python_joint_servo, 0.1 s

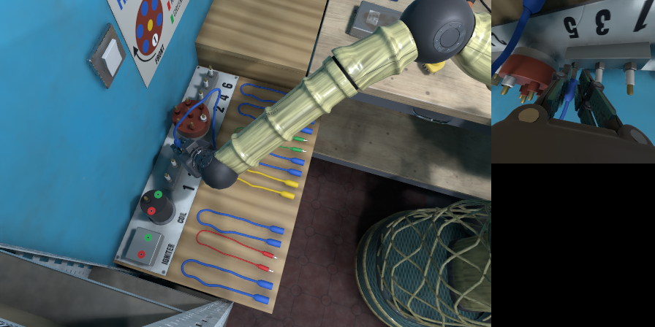R joints 113 5 34 69 -97 -56 107, 1039 -126 89, 56 -43 -70, 61 79 0, 17. Torso joints 583. Camera 827 220 953, 4 -36 -93, -99 -15 2
arm.servo_j([1.965, 0.090, 0.588, 1.211, -1.691, -0.974, 1.867])
arm.gripper.move(0.017)
torso.move(0.583)

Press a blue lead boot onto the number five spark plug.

arm.servo_j([1.968, 0.092, 0.588, 1.216, -1.691, -0.974, 1.868])
arm.gripper.move(0.027)
